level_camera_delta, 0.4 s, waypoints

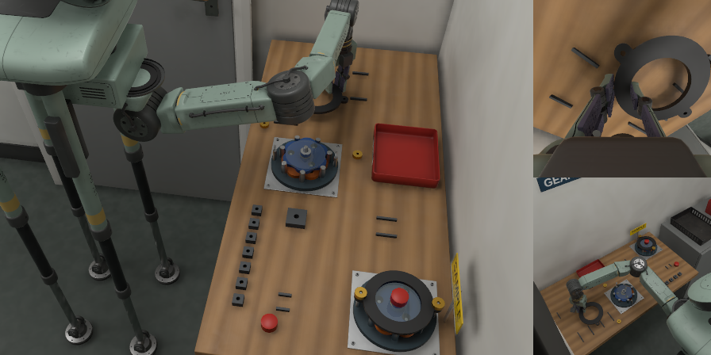R 198 1087 1294, 0 100 0, -87 0 -49, 26. Base. Camera 1140, 0 76 65, 100 0 0

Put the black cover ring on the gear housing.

R497444483500500500490 B500500500
